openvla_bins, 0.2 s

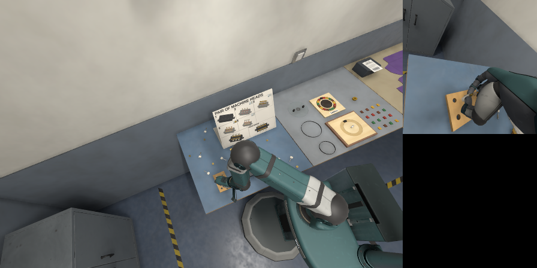R 129 317 1128, 13 48 87, -87 -37 33, 0, tips 18 35 106, 20 55 108, 7 44 64. Base. Camera 1205, -13 -48 -87

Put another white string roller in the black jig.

148 104 130 130 138 145 0 128 128 128 128 128 128 128 129 127 128 128 128
